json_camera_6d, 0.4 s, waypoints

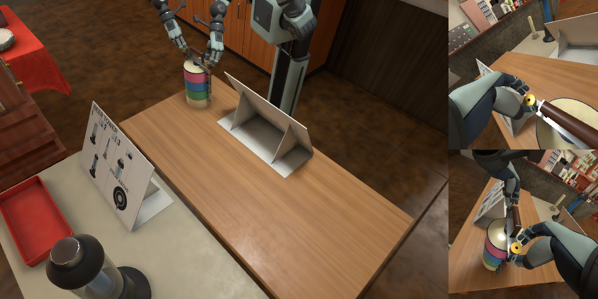R -176 -459 1290, 35 55 76, 21 75 -63, 32, tips 13 17 104, 20 62 105, 5 61 105, -8 34 55. L -65 -374 1227, -37 69 62, -36 -72 59, 32, tips 13 -17 105, 20 -61 105, 5 -61 105, -9 -34 55. Base. Camera 979, 2 -63 -77
{"right": {"position": [-0.176, -0.459, 1.290], "rotation": [0.913, -0.379, -0.151, 0.205, 0.747, -0.632], "gripper": 0.032, "thumb": [0.013, 0.017, 0.104], "index": [0.020, 0.062, 0.105], "middle": [0.005, 0.061, 0.105], "ring": [-0.008, 0.034, 0.055]}, "left": {"position": [-0.065, -0.374, 1.227], "rotation": [-0.859, 0.004, -0.512, -0.357, -0.721, 0.594], "gripper": 0.032, "thumb": [0.013, -0.017, 0.105], "index": [0.020, -0.061, 0.105], "middle": [0.005, -0.061, 0.105], "ring": [-0.009, -0.034, 0.055]}, "base": [0.000, 0.000, 0.000]}

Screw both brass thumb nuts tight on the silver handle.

{"right": {"position": [-0.175, -0.448, 1.298], "rotation": [0.919, -0.367, -0.143, 0.205, 0.755, -0.623], "gripper": 0.032, "thumb": [0.013, 0.017, 0.105], "index": [0.020, 0.061, 0.105], "middle": [0.005, 0.061, 0.105], "ring": [-0.008, 0.034, 0.055]}, "left": {"position": [-0.063, -0.368, 1.236], "rotation": [-0.859, -0.014, -0.512, -0.342, -0.727, 0.595], "gripper": 0.032, "thumb": [0.013, -0.017, 0.105], "index": [0.020, -0.061, 0.105], "middle": [0.005, -0.062, 0.106], "ring": [-0.009, -0.034, 0.055]}, "base": [0.000, 0.000, 0.000]}
